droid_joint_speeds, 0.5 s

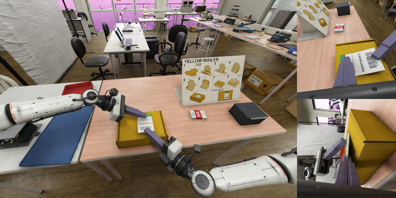R joints 52 43 -112 127 128 56 -161, 401 5 892, 75 63 -18, -21 -3 -98, 0. L joints 73 46 -94 96 -56 35 -61, 490 25 896, 10 -81 -58, -99 -12 0, 0. Torso joints 368. Base. Head 0 44. Camera 152 0 1340, 72 0 -70, 0 -100 0

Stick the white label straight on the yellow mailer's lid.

[0.01, 0.01, 0.00, 0.02, 0.02, 0.00, -0.02, 0.90, -0.03, -0.01, 0.00, -0.02, 0.00, -0.01, -0.02, 1.00, 0.000, 0.000, 0.000, 0.000, 0.00, 0.00]
